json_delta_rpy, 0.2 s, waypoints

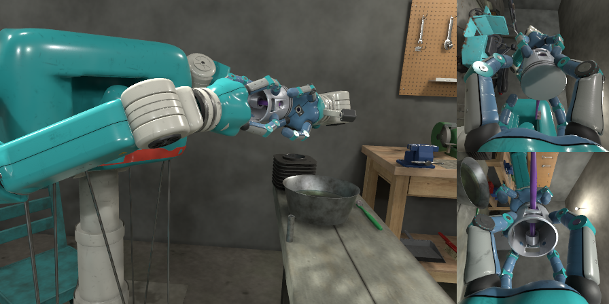R 485 111 289, -12 99 3, 70 6 71, 54, tips 0 -37 123, 37 0 123, 0 30 122, -30 0 122. L 472 156 275, 7 -100 2, 73 7 68, 79, tips 0 47 123, 45 0 123, 0 -45 123, -46 0 123. Camera 888 -312 331, -74 64 -21, 65 76 4

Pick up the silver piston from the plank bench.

{"right": {"position": {"x": 3.3, "y": -5.4, "z": 0.0}, "rotation": {"roll": -2.6, "pitch": 0.2, "yaw": -4.0}, "grip": 0.31, "thumb": {"thumb_x": 0.0, "thumb_y": 37.7, "thumb_z": -19.5}, "index": {"index_x": -50.0, "index_y": -2.0, "index_z": -32.0}, "middle": {"middle_x": 2.0, "middle_y": -42.9, "middle_z": -30.0}, "ring": {"ring_x": 43.0, "ring_y": -2.0, "ring_z": -30.0}}, "left": {"position": {"x": -2.1, "y": 28.2, "z": 0.0}, "grip": 0.61, "thumb": {"thumb_x": 0.0, "thumb_y": -3.3, "thumb_z": -1.0}, "index": {"index_x": -0.1, "index_y": 0.0, "index_z": 0.0}, "middle": {"middle_x": 0.0, "middle_y": -0.4, "middle_z": 0.0}, "ring": {"ring_x": -1.1, "ring_y": 0.0, "ring_z": 0.0}}}
